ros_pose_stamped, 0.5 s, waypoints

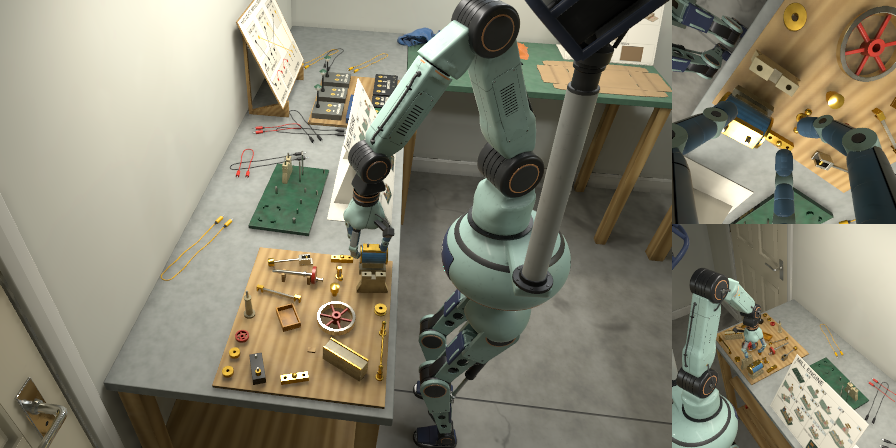R 329 158 991, 1 -1 -100, 98 20 1, 52, tips 0 -56 146, 20 11 146, -20 11 147. Base. Camera 298 1094 1853, 8 -76 -65, -99 -12 3
pose: {position: {x: 0.3286, y: 0.1581, z: 0.9907}, orientation: {x: 0.632, y: 0.775, z: 0.002, w: 0.007}}
gripper: {position: 0.0516}
thumb: {thumb_x: 0.0000, thumb_y: -0.0557, thumb_z: 0.1462}
index: {index_x: 0.0201, index_y: 0.0111, index_z: 0.1465}
middle: {middle_x: -0.0196, middle_y: 0.0115, middle_z: 0.1469}
base: {forward: 0.0000, left: 0.0000, turn_left: 0.000}

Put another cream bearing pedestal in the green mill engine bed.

pose: {position: {x: 0.3031, y: 0.1852, z: 0.9667}, orientation: {x: 0.657, y: 0.754, z: 0.005, w: 0.002}}
gripper: {position: 0.0511}
thumb: {thumb_x: 0.0000, thumb_y: -0.0555, thumb_z: 0.1467}
index: {index_x: 0.0202, index_y: 0.0111, index_z: 0.1464}
middle: {middle_x: -0.0196, middle_y: 0.0113, middle_z: 0.1464}
base: {forward: -0.0008, left: 0.0004, turn_left: 0.000}
